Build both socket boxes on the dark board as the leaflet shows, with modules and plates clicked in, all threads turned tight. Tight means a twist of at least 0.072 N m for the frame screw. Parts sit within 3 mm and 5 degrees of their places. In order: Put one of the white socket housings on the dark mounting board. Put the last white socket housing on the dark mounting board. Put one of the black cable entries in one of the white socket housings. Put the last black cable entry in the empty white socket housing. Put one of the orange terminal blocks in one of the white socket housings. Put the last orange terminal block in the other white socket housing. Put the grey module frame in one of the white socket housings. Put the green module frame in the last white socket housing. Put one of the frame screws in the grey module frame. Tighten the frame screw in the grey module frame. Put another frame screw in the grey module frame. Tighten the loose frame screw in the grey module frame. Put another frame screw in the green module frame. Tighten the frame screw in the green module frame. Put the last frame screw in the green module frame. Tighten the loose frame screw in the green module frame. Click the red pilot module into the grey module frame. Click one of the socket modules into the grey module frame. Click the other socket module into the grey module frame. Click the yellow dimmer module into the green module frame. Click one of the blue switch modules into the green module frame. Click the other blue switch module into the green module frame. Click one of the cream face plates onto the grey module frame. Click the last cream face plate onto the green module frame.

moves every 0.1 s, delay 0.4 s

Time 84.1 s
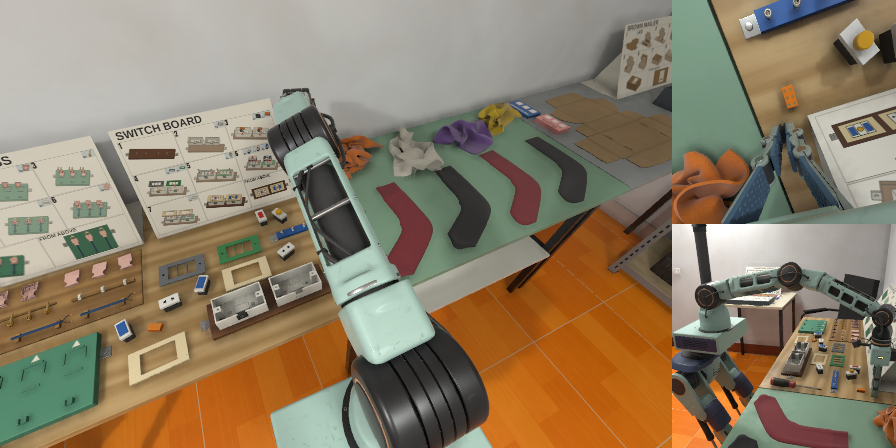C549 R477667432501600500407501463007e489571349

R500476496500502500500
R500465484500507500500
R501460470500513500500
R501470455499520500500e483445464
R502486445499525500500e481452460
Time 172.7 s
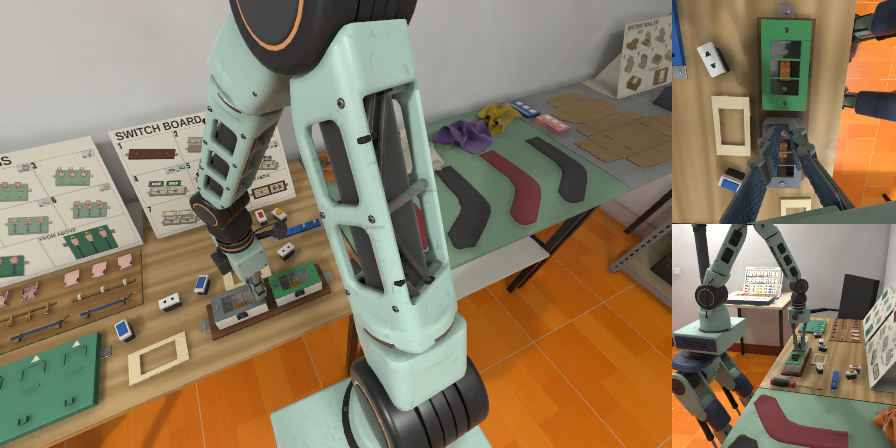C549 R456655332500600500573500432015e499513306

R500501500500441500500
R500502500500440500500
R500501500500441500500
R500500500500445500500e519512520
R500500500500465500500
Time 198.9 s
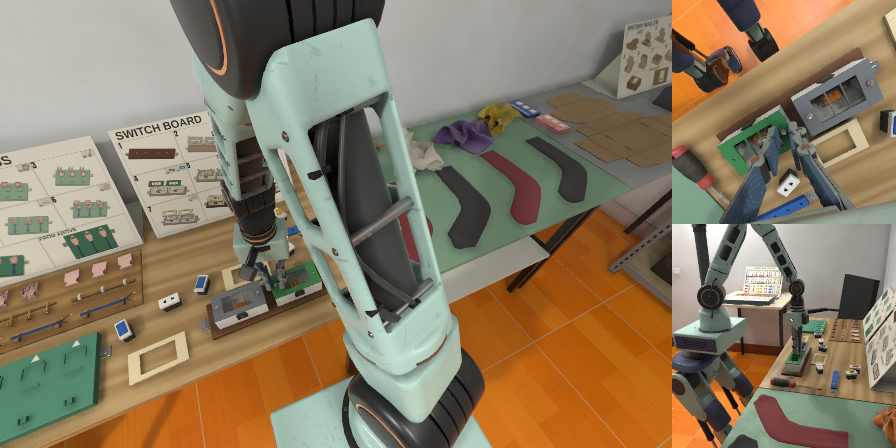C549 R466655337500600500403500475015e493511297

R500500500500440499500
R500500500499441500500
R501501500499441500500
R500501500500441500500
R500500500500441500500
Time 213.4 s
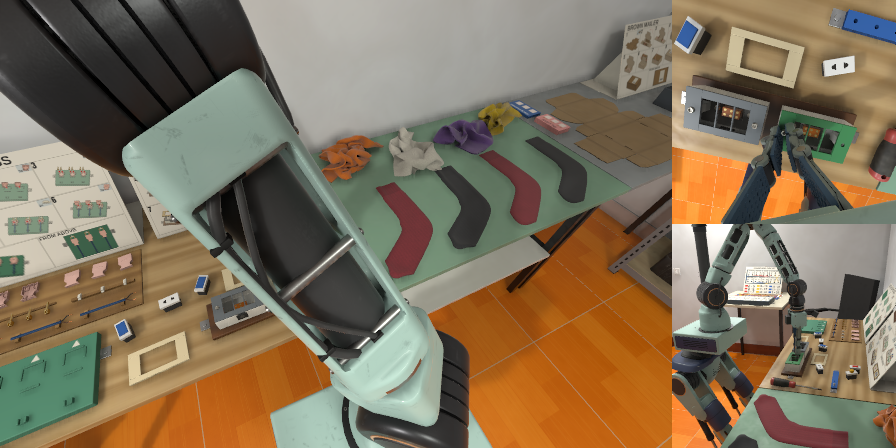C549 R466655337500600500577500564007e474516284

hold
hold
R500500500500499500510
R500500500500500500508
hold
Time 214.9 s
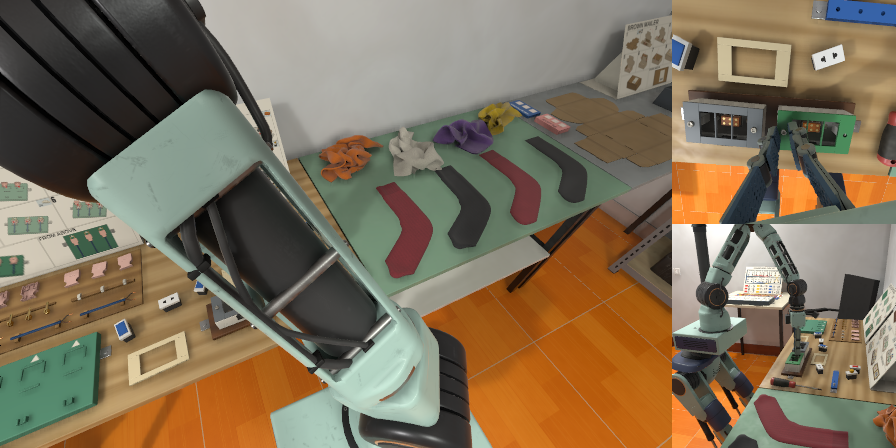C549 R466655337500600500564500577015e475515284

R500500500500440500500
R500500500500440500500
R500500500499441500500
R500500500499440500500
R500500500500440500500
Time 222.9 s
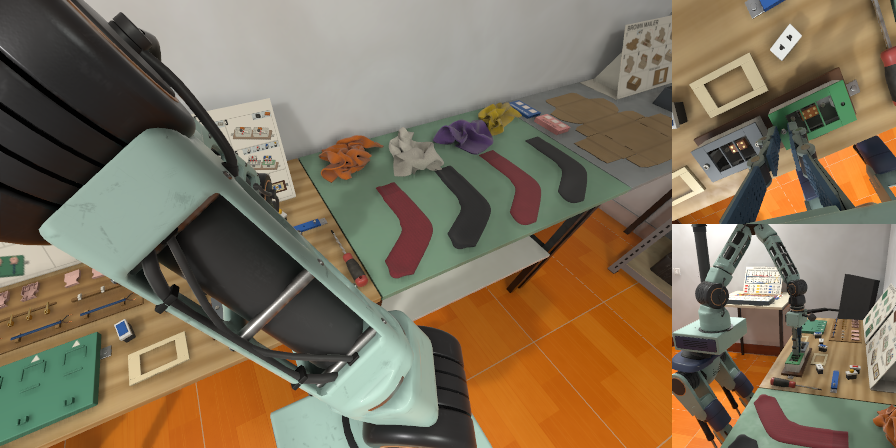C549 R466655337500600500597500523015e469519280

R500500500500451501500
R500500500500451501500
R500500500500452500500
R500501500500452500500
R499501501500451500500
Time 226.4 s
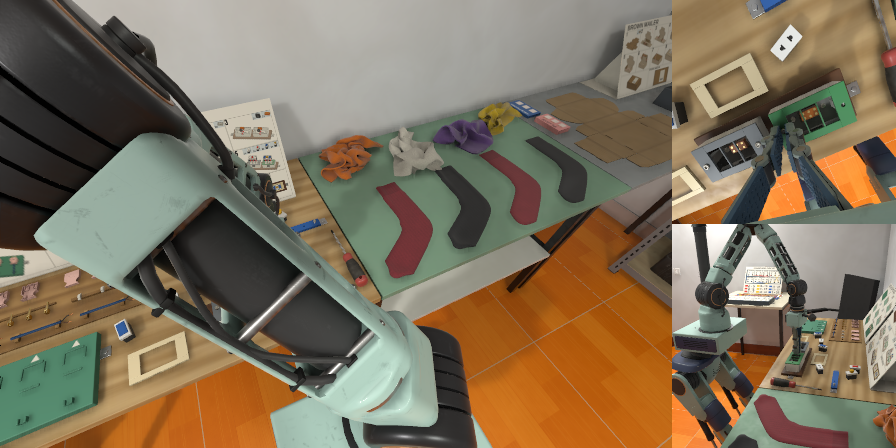C549 R466655337500600500597500523007e468519279

hold
R500500500
R500494501e500499495
R501487502500498500500e500498489
R502487506500488500500e500499494
R504492513500475500500e504498507
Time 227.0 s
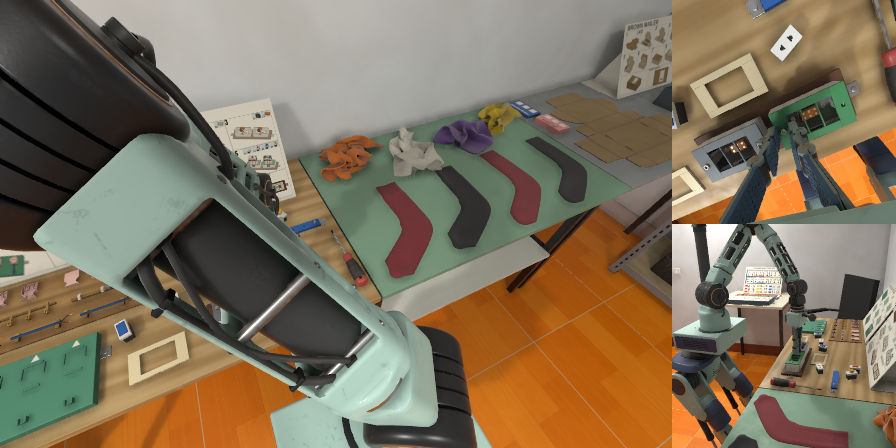C549 R466655337500600500597500523016e468519279

R508496523500461500500e509497521
R510498529500451500500
R511500531500446500500
R510500532500444500500
R510499532500443500500
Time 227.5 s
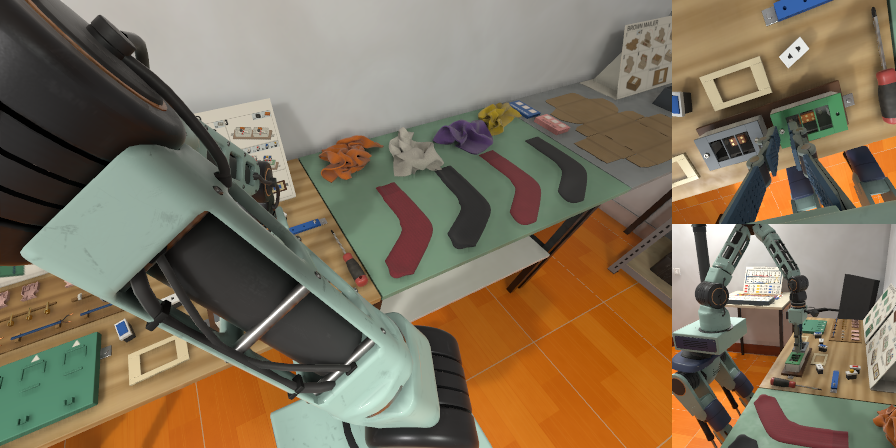C549 R467651340500600500591500541016e469518278

R511499532500442501500
R511500532501443501500
R511500532501443500500
R511500532500442500500
R511500533500443500500
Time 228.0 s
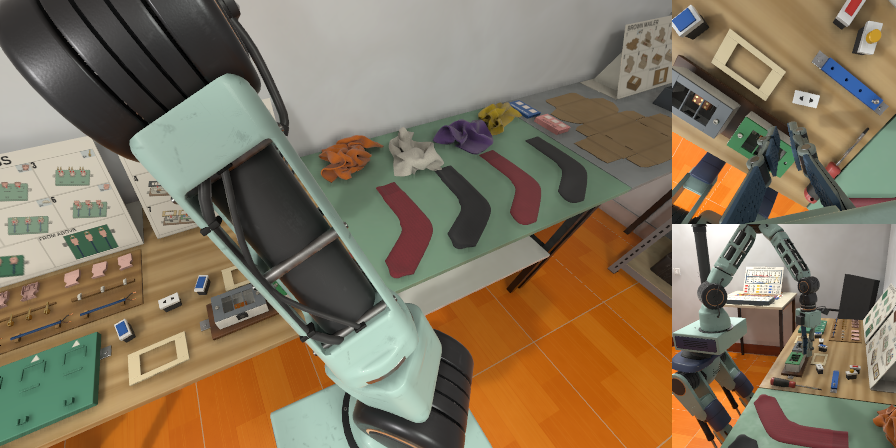C549 R473650358501600499505501600016e478518298

R511500532500443501500
R511500532500443501500
R511500532501443500500
R510502532501444500500
R510509530500447500500
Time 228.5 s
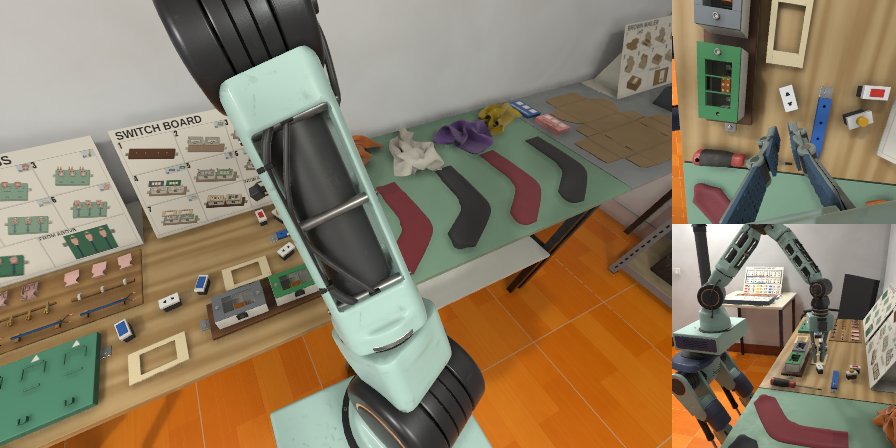C549 R479650375501600499415501552016e488521313

R509519526500454500500
R506526517501470501500
R502526507501486501500
R500516501
R499506500
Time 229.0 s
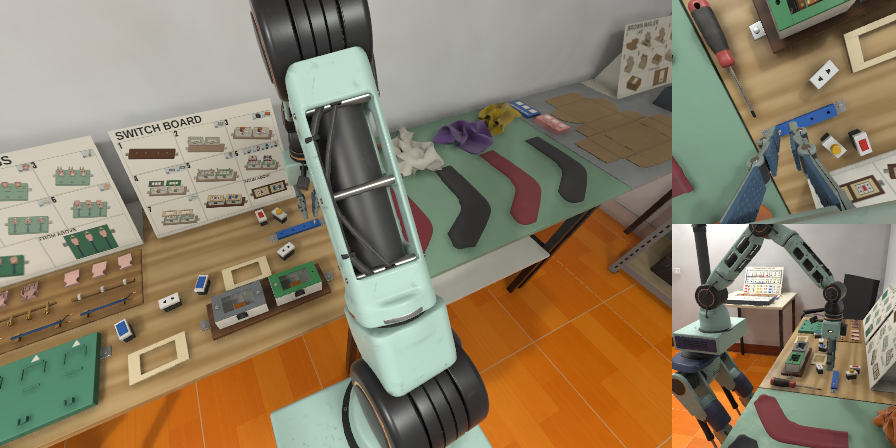C549 R484652391501600499407501462016e496526325

hold
hold
R500506500
R500512500
R500510501
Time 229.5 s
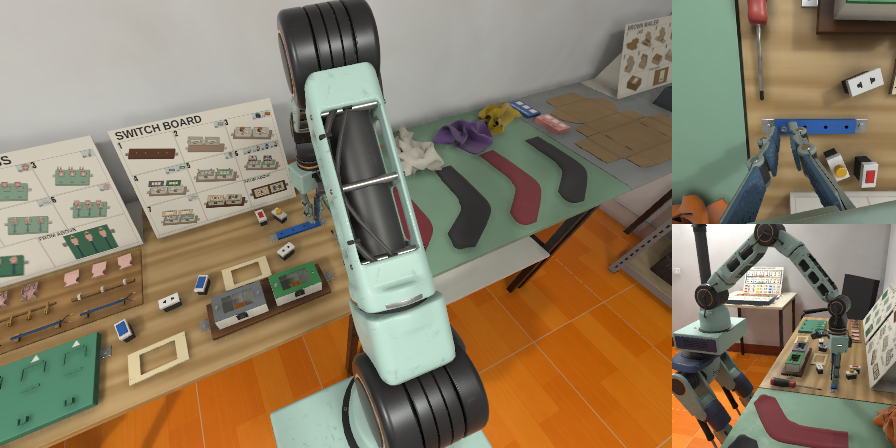C549 R486662395500600500423500437016e499533332

R500503501500500500484
hold
hold
hold
hold
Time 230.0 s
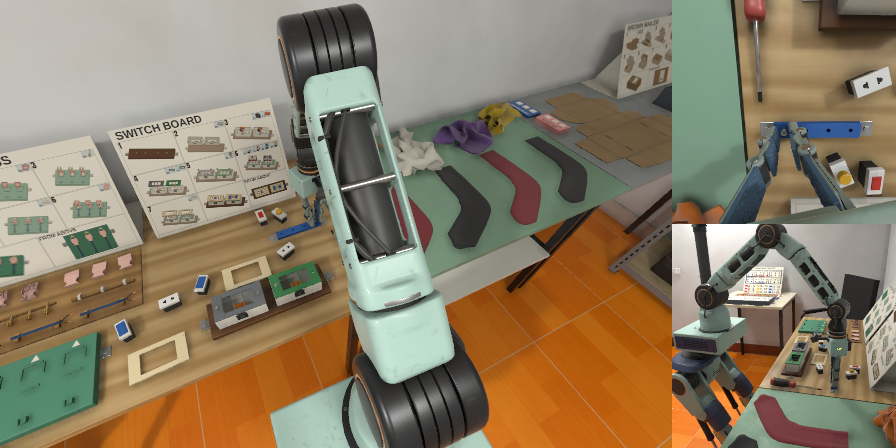C549 R486665395500600500422500437016e498534333

hold
R500498499
R500489499500499500500e498494494
R500478498500497500500
R500466494500488500500
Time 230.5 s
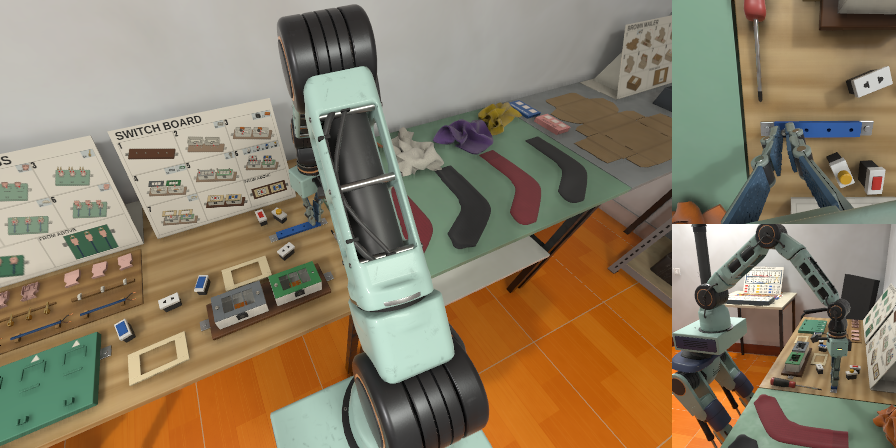C549 R486665396500600500422500437007e498534333

R501461489500477500500
R501471481500464500500
R501485475499453499500
R501495472499447499500
R501499473499447500500
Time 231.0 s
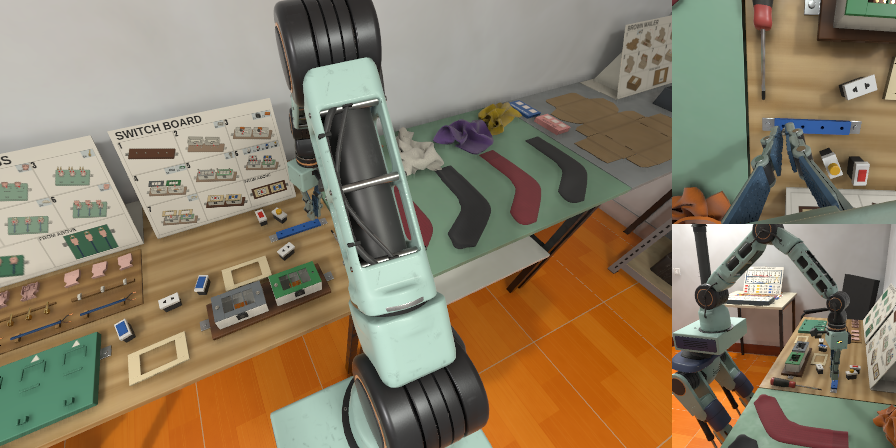C549 R486656394500600500428500431007e499529329

R501500473500447500500
R501500472500446500500
R501500472499446500500
R501500472499446500500
R500500472499446500500
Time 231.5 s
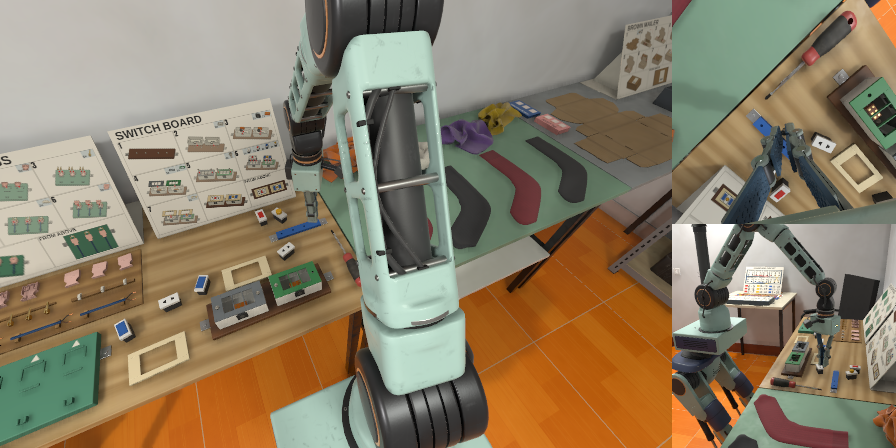C549 R486648382501600500504500400007e508519320

R500500472500446500500
R501500473500446500500
R501500473499447500500
R500500473499447500500
R501501473499448500500
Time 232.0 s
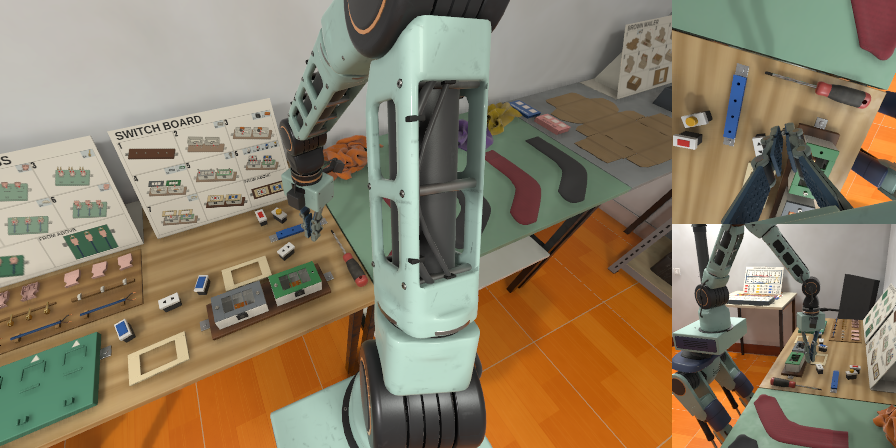C549 R486648366500600500587500451007e516514314

R501503476499455500500e521500499
R500505481499465500500e527505508
R501509489499479500500e520508512
R500511496500491501500e510508512
R499508499e504505508
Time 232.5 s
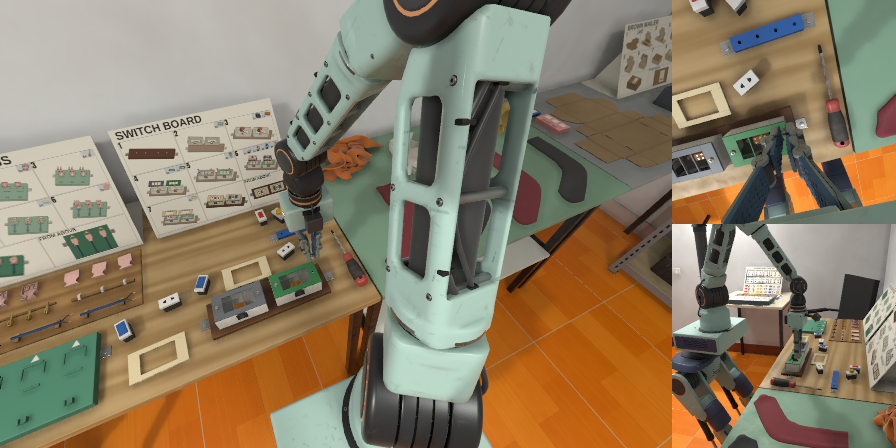C549 R487648350500600500584500555007e526511308

R500502500500500500500
hold
R500500500500500500500
hold
R500501500
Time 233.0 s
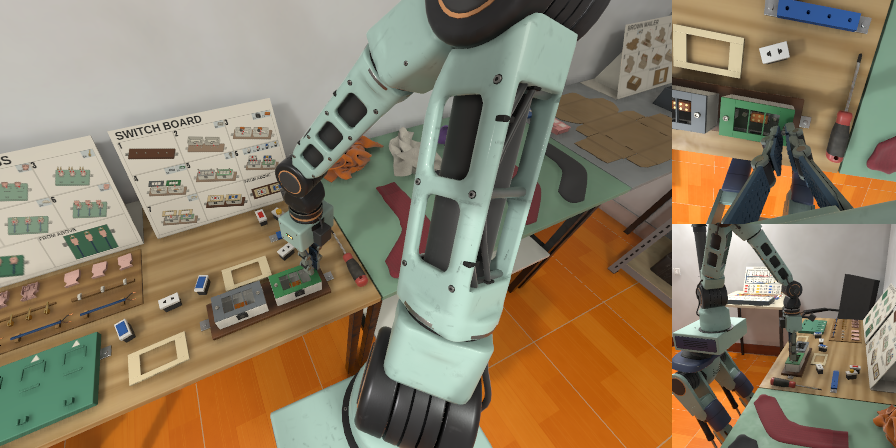C549 R487652346500600500566500575007e531514313

R500502500e504503504
R500504500e505505506
R500506500e504505507
R500507500e503506508
R500506500e503505508
R500504500e502504505
hold
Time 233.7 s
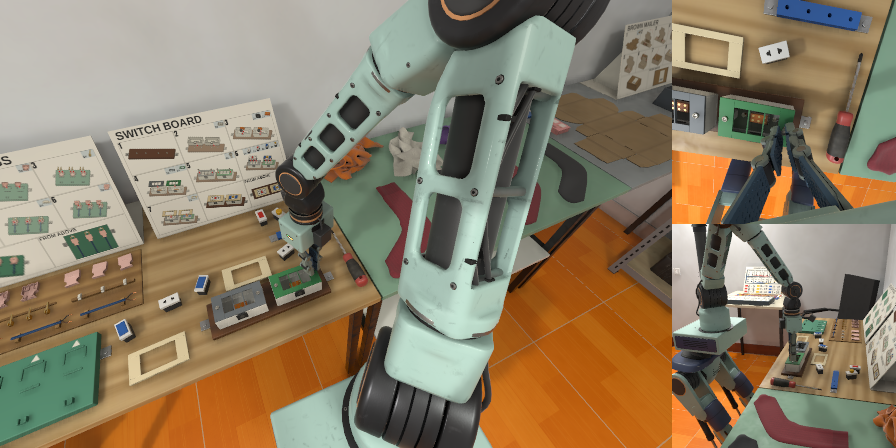C549 R487653346500600500566500575007e532515314

hold
hold
R500502500500525500500
R500502500500550500500
R500502500500560499500
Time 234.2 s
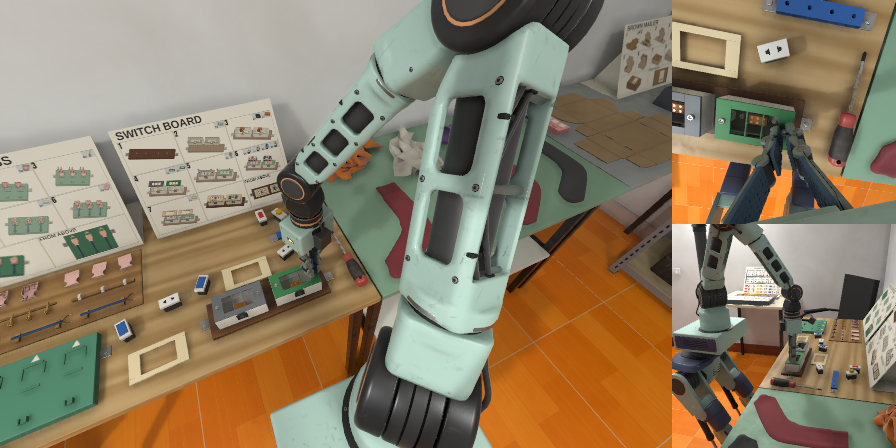C549 R487655346500600500566500575007e534517317

R500502500500560499500
R500502500500561500500
R500502500500560500500
R500502500500561499500
R500502500500561499500
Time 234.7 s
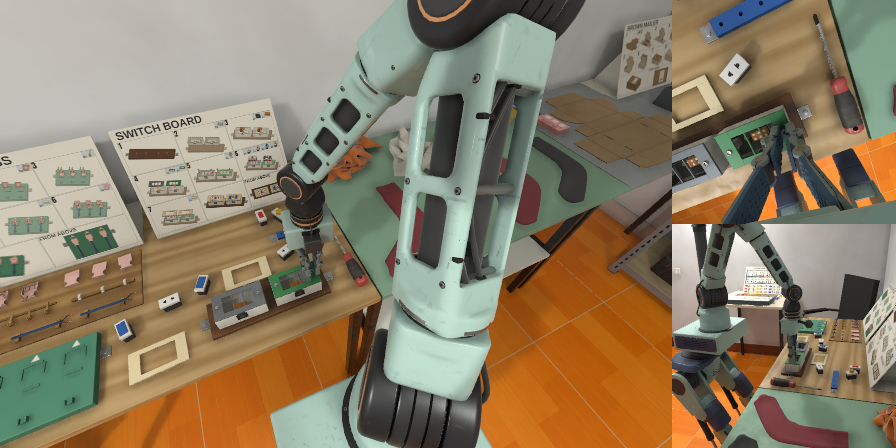C549 R487655346500600500600500505007e526514314

R500502500500561500500
R500501500500561500500
R500501500499560500500
R500501500499560500500
R500501500500560500500
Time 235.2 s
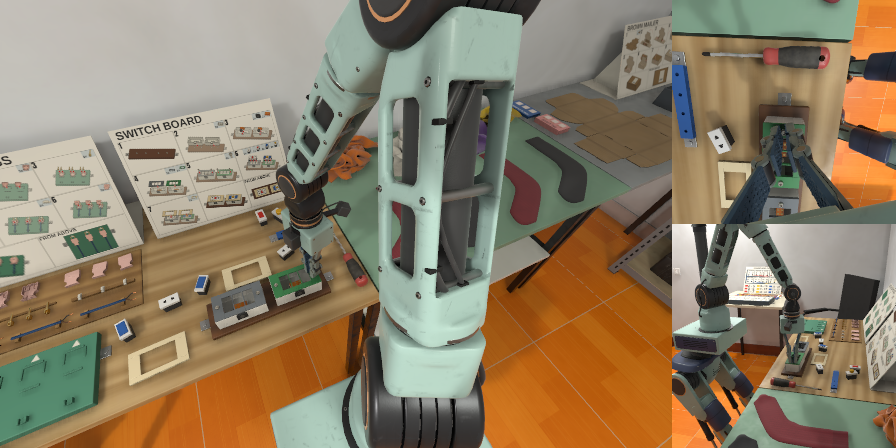C549 R487655346500600500558500418007e518512310

R500501500500560500500
R500501500500561500500
R500501500499560500500
R500501500500560500500
R500501500500561500500
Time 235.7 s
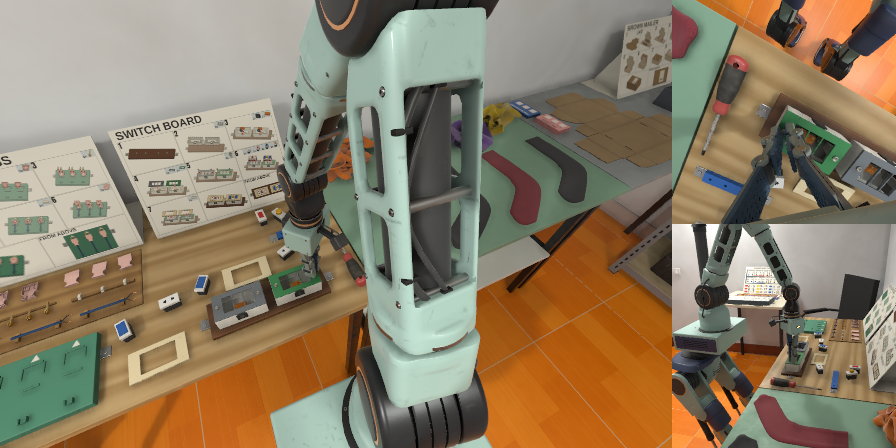C549 R487655346500600500451500413007e511510306

R500501500500560500500
R500501500500560500500
R500501500500560500500
R500501500500561500500
R500501500500561500500
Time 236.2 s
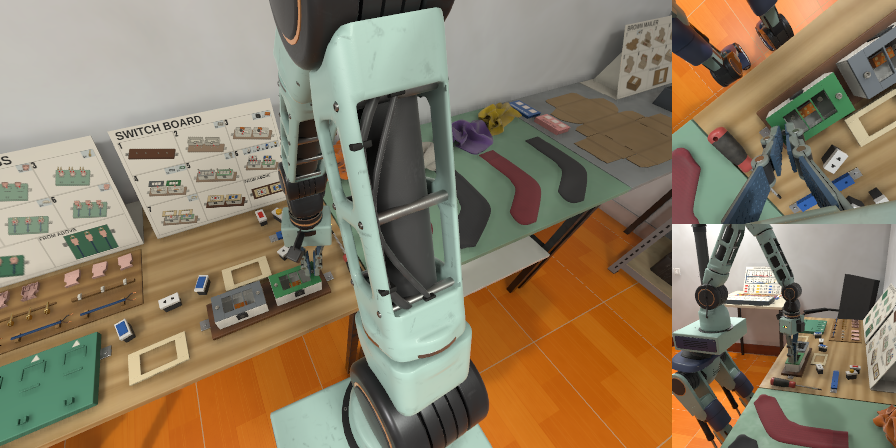C549 R487655346501600500400501506007e503510303

R500501500501560500500
R500501500501560500500
R500501500500560500500
R500501500500560500500
R500501500500560500500
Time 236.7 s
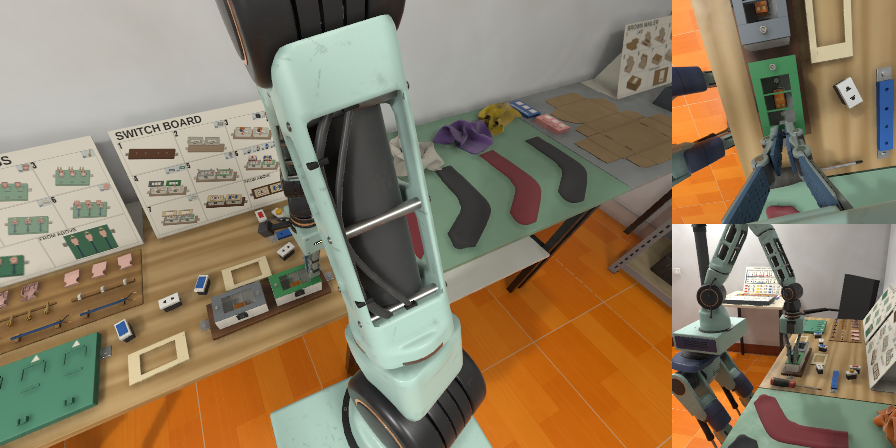C549 R487655346500600499472501596007e494511299

R500501500500561499500
R500501500500560499500
R500501500500559499500
R500501500500556500500e473511489
R500501500500535500500
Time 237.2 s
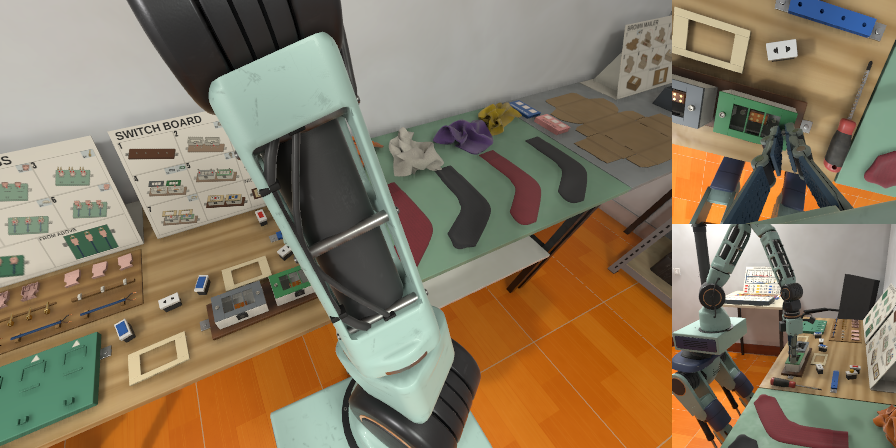C549 R487655346500600499575501566007e485513296

hold
R500501500500502499500
hold
hold
R500501500500499500510
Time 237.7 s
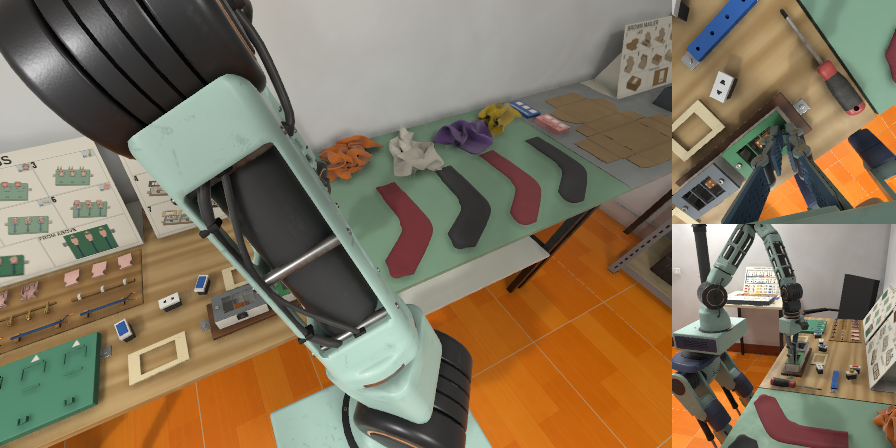C549 R487655346500600500600500497007e477517292

R500501500500499500508
hold
hold
R500501500500496500500
R500499500500475500500
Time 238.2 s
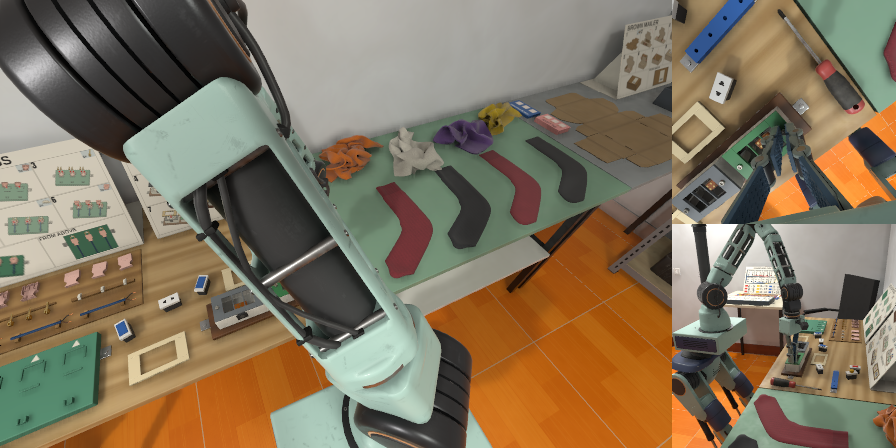C549 R487655346500600500600500497009e476517292

R500498500500453500500
R500499501500443500500
R500500500500440500500
R500500500500440500500
R500499500500440500500
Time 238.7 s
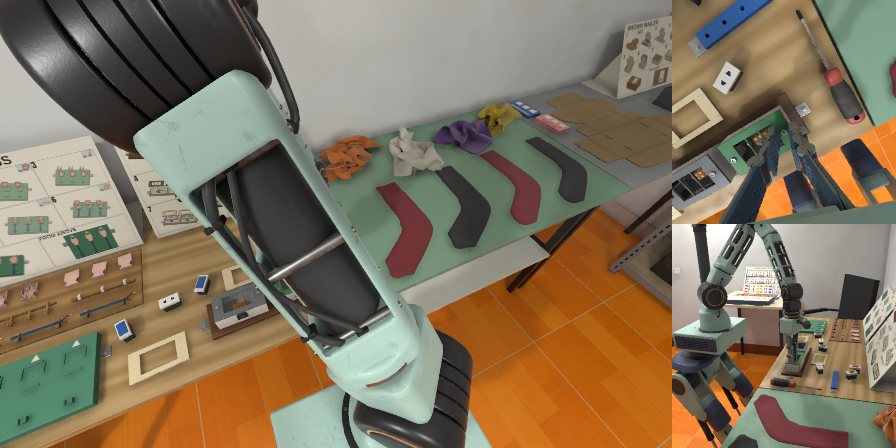C549 R487655346500600500598500522015e477516292

R500499500500440500500
R500500500500441500500
R500500500499441500500
R500500500499441500500
R500500500500440501500
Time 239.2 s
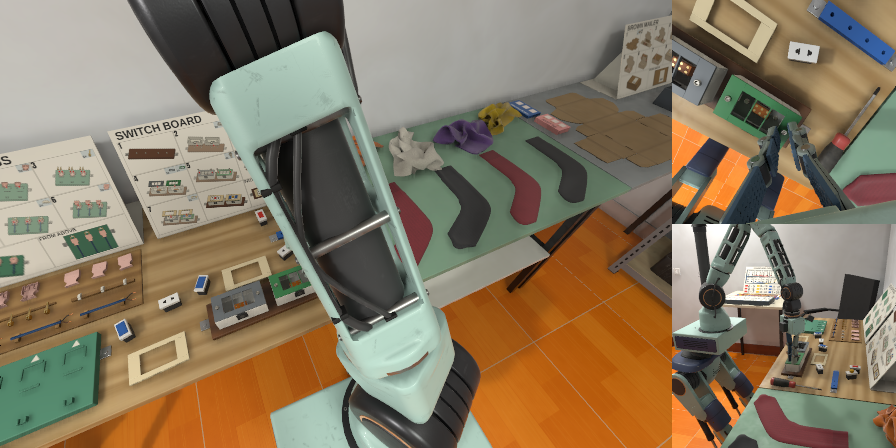C549 R487655346501600500523500597015e488512296

R500500500500440501500
R500500500500441500500
R500500500500440500500
R500500500500441500500
R500500500500441500500
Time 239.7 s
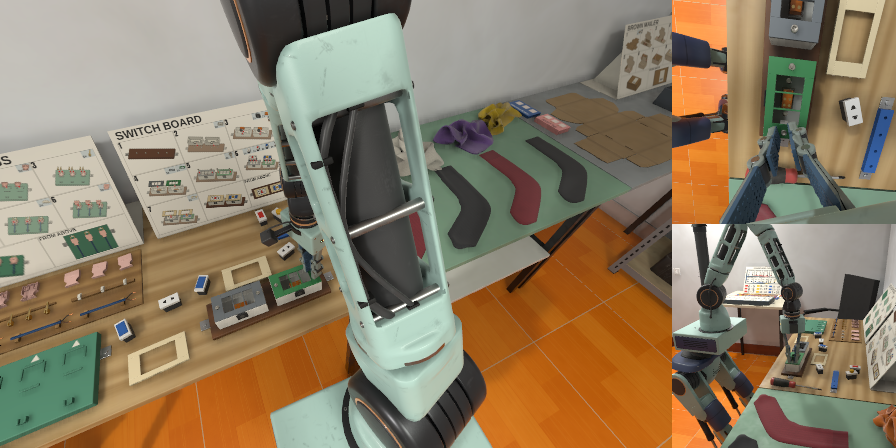C549 R487655346500600500422500563015e496511300

R500500500500441500500
R500500500500440500500
R500500500500440500500
R500500500500440500500
R500500500500440500500
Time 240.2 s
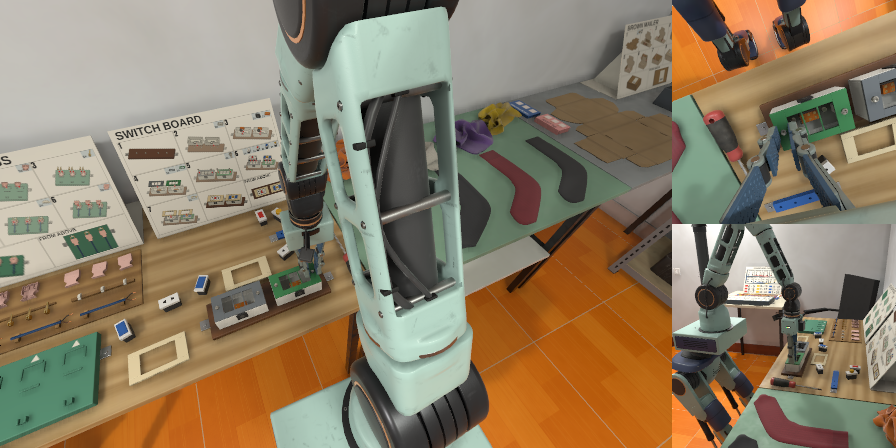C549 R487655346500600500409500458015e504510303

R500500500500440500500
R500500500500441500500
R500500500500441500500
R500500500500441500500
R500501500500441500500
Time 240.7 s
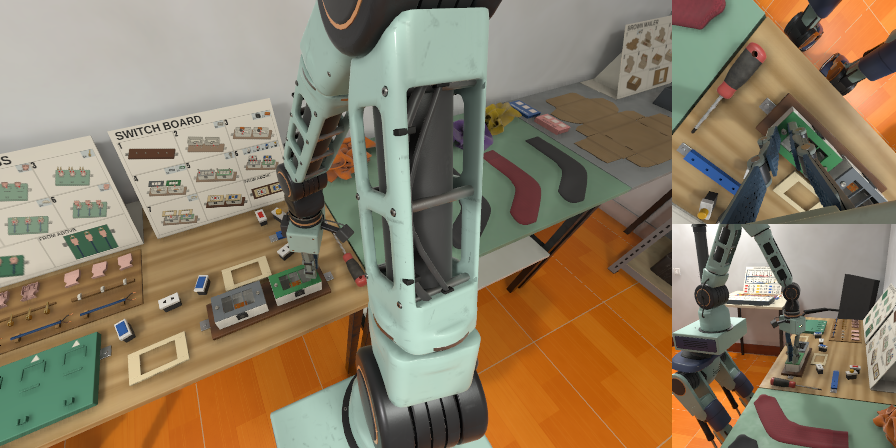C549 R487655346500600500499500400015e511510306

R500501500500440500500
R500500500500440500500
R500500500500440500500
R500501500500440500500
R500501500500441500500
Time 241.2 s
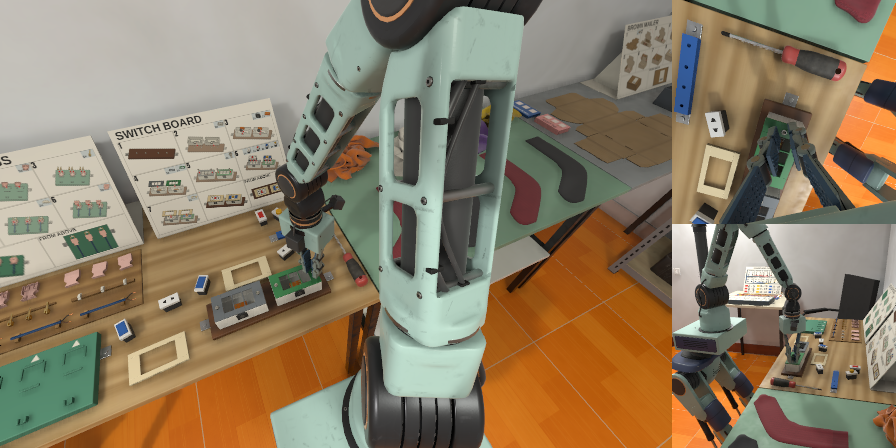C549 R487655346500600500589500455015e519512310

R500501500500445500500e527511513
R500500500500466500500
R501500500500488501500
R499500500
hold
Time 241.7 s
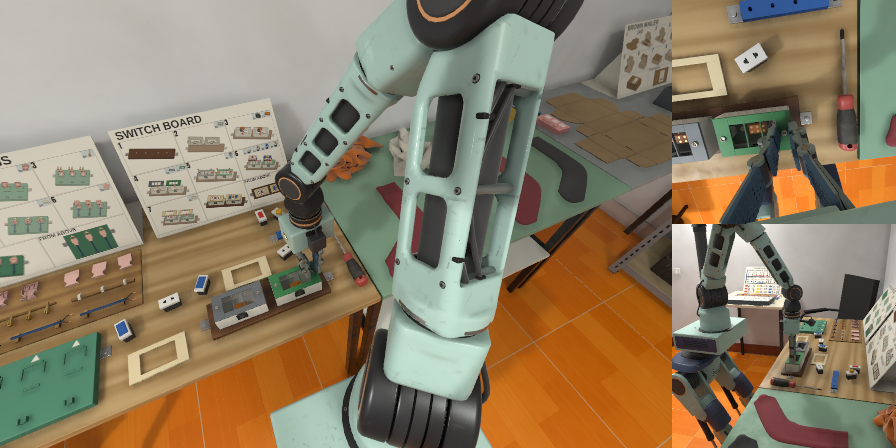C549 R487655346501600500580500561015e528515315

R500500500500500500484
hold
hold
hold
hold
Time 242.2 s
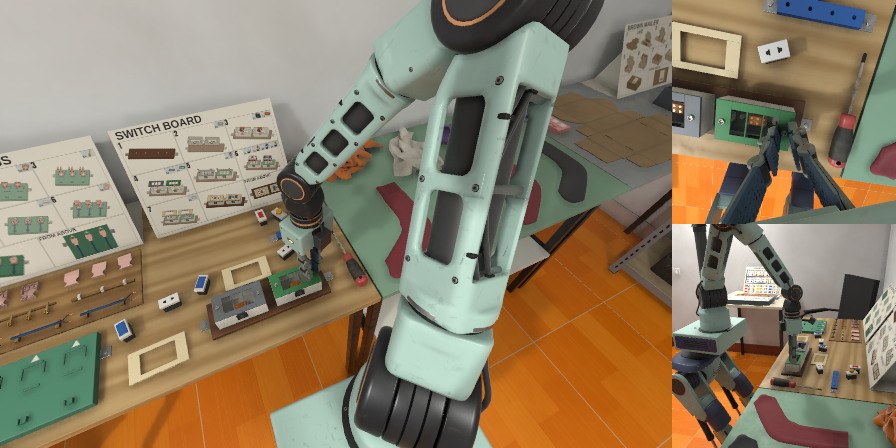C549 R487655346500600500565500576015e534517317

hold
R500500500500505500500
R500500500499525500500
R500500500499547500500
R500500500500558499500
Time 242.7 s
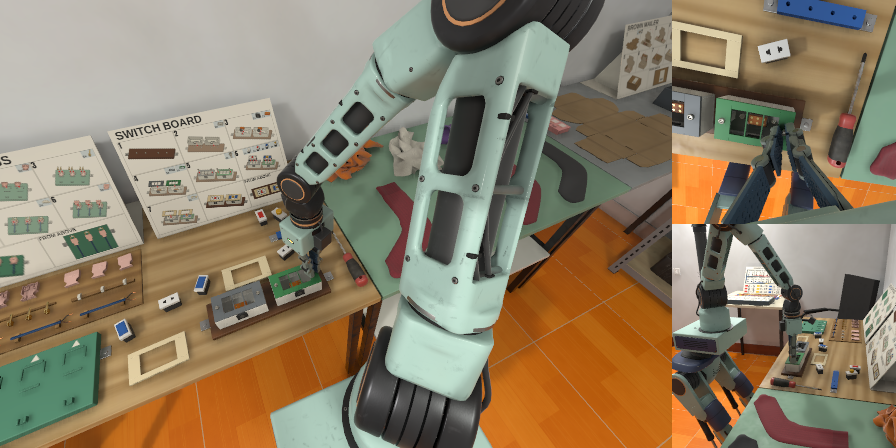C549 R487655346500600500565500576007e534517317

R500500500500559499500
R500500500500560500500
R500500500500560500500
R500500500500559499500
R500500500500559500500
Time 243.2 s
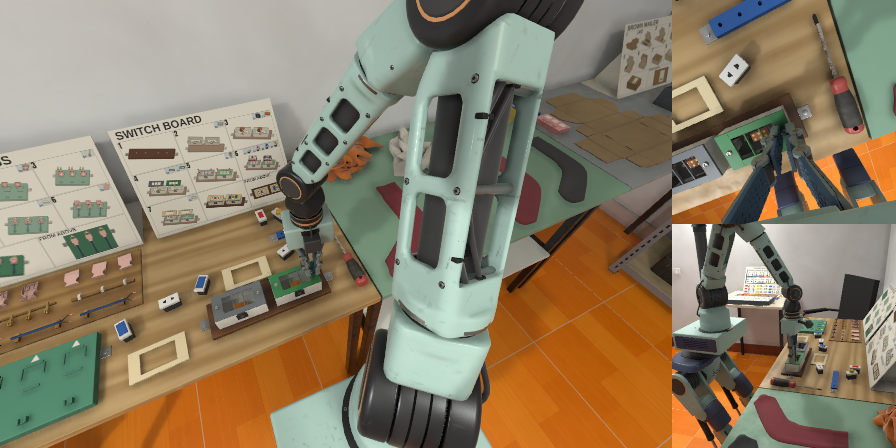C549 R487655346500600500599500516007e528514314

R500500500500560500500
R500500500500559500500
R500500500500559500500
R500500500500560500500
R500500500500560500500
